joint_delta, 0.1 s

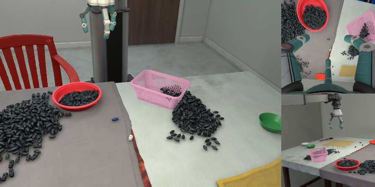R joints 25 186 189 0 -90 -85, 788 -344 332, -1 0 -100, 51 86 0, 95, tips 0 -59 147, 47 27 147, -46 27 147. Torso joints 819. Camera 1637 -589 613, -76 38 -53, 42 91 5

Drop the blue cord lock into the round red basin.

R483519519502504612481t500508500i490495498m510494498
